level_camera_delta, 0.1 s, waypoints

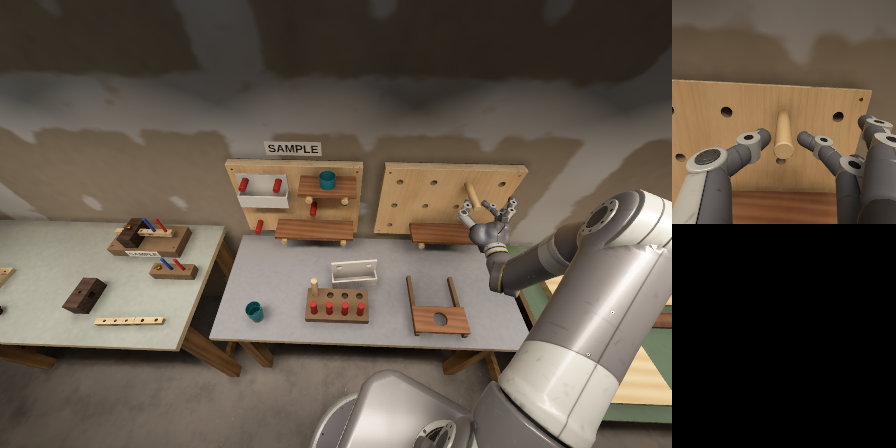R 485 642 620, 5 -1 100, 100 0 -5, 35, tips 0 -30 175, 30 103 172, 0 28 178, -30 103 173. Base. Head 28 50. Camera 1045, 0 77 64, 100 0 0

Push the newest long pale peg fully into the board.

R500500490499499500507t500496500i500516489m500503500r500515490 B500500500
